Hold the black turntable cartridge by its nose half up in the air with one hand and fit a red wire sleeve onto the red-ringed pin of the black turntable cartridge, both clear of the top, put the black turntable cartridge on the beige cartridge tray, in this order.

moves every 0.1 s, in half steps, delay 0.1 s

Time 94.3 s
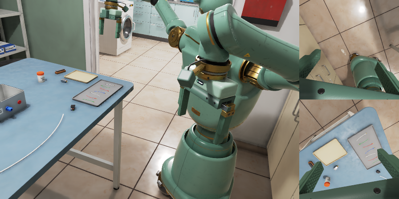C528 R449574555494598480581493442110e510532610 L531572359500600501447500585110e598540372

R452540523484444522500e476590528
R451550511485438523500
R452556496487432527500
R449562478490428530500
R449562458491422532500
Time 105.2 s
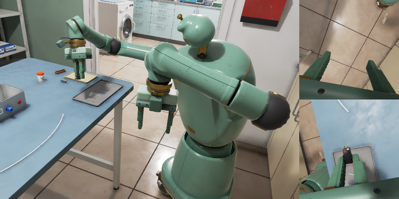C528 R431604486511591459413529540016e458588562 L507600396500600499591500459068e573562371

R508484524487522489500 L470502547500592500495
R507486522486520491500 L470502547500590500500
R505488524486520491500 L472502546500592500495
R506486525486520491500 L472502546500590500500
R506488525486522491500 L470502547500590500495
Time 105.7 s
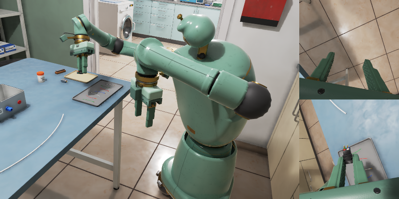C528 R432601492510584447424541551016e462590573 L500601407500600499537499407058e563559377

R506486525487522492500 L470502547500590500500
R506488525487520492500 L472504546500590500495
R505488524486520491500 L472504546501592502500
R503490525486520491500 L470502547501590502495
R505490526486520491500 L470502547500590500500
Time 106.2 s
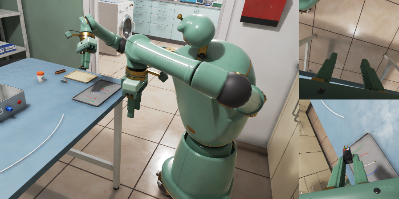C528 R433598498504576435439553558016e468592585 L491602420500600500454500411043e554556384

R505490526486520491500 L470502547500592500495
R505490526486520491500 L472502546500592500500
R505490524488520491500 L473502545500586500500
R504492519490516493500 L479502535500568500500
R502494513492510496500 L485500523500546500500
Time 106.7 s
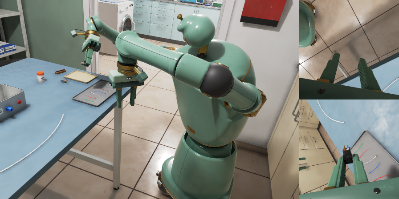C528 R434596505497568427454564561016e476592595 L484603432500600500405500469038e545555394

R502496506 L493500510500524500500
R502498503499502498500 L500500503500508500497
hold
hold
hold
L500498500
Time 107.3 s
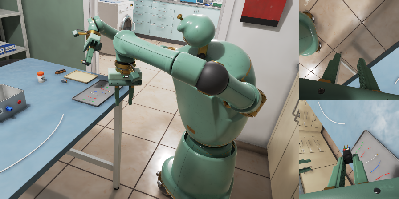C528 R434595506496567426457566561016e478592596 L483603433500600500402500480035e544555395

hold
L501498502
hold
hold
hold
L503498500
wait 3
L498500511496514501500
L492504526491530502500
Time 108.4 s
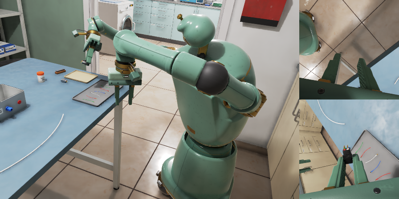C528 R434595506496567426456566561016e478592596 L483603434500600499401500483035e544554396

L485508543486550501500
L477512557481566501500
L475512563480574503500
L474512566479576505500
L471512566480576510500
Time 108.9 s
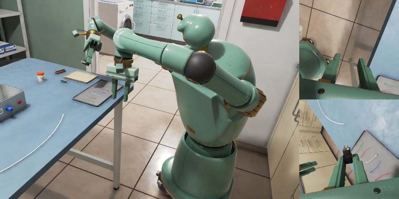C528 R434595506496567426456566561016e478592596 L477606449492599485409499541035e537552410

L469514570481578511500
L469514570485576513500
L471514571487576517500
L469512573489578518500
L469512575491578519500
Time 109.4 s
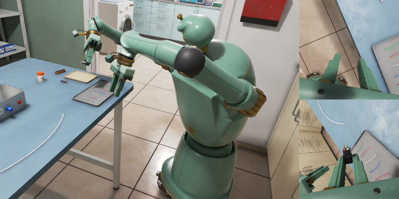C528 R434595506496567426456566561016e478592596 L468610470464593487466500594035e532553420

L470512577495578521500
L471514576498574521500
L471518569501564519500
L471524556502550513500
L472534533502528509500
